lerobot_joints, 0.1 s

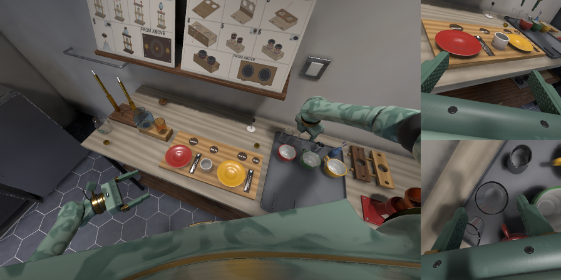R joints 59 54 -92 64 76 -69 -59, 461 -537 120, 10 -38 -92, -97 -26 0, 69. L joints -8 31 -11 77 143 -72 93, 344 216 119, 41 -89 -19, -89 -43 12, 110. Torso joints 548. Base. Camera 88 -13 725, 56 -10 -82, -17 -98 0
{"right_j1.pos": 59.1, "right_j2.pos": 54.5, "right_j3.pos": -92.0, "right_j4.pos": 64.5, "right_j5.pos": 76.3, "right_j6.pos": -69.1, "right_j7.pos": -59.3, "right_grip.pos": 62, "left_j1.pos": -8.4, "left_j2.pos": 31.0, "left_j3.pos": -10.8, "left_j4.pos": 77.0, "left_j5.pos": 142.8, "left_j6.pos": -71.8, "left_j7.pos": 93.0, "left_grip.pos": 100, "t1.pos": 548.0, "forward.pos": 0.0, "left.pos": 0.0, "turn_left.pos": 0.0}

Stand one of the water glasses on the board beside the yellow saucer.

{"right_j1.pos": 56.3, "right_j2.pos": 50.4, "right_j3.pos": -91.6, "right_j4.pos": 55.9, "right_j5.pos": 75.7, "right_j6.pos": -63.7, "right_j7.pos": -64.1, "right_grip.pos": 62, "left_j1.pos": -8.3, "left_j2.pos": 31.0, "left_j3.pos": -10.8, "left_j4.pos": 77.0, "left_j5.pos": 142.8, "left_j6.pos": -71.8, "left_j7.pos": 93.0, "left_grip.pos": 100, "t1.pos": 548.0, "forward.pos": 0.1, "left.pos": -0.1, "turn_left.pos": 0.0}
